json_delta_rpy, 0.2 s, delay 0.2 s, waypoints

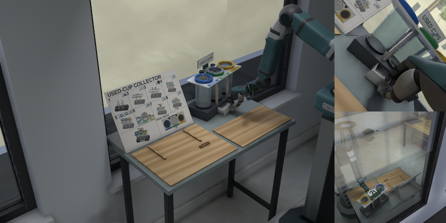R 64 -560 71, -6 -22 -97, 6 -97 22, 17, tips 15 31 124, 21 63 126, 4 63 125. Base. Camera 1549 538 1077, -58 -64 -50, -73 68 -3

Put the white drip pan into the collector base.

{"arm": {"position": {"x": -14.8, "y": 20.8, "z": -20.0}, "rotation": {"roll": -2.7, "pitch": -3.7, "yaw": -4.6}, "thumb": {"thumb_x": 0.3, "thumb_y": -0.3, "thumb_z": -0.2}, "index": {"index_x": -0.1, "index_y": 0.4, "index_z": -0.5}, "middle": {"middle_x": 1.3, "middle_y": 0.1, "middle_z": 0.2}}, "base": {"forward": -0.6, "left": 0.0, "turn_left": 0.0}}
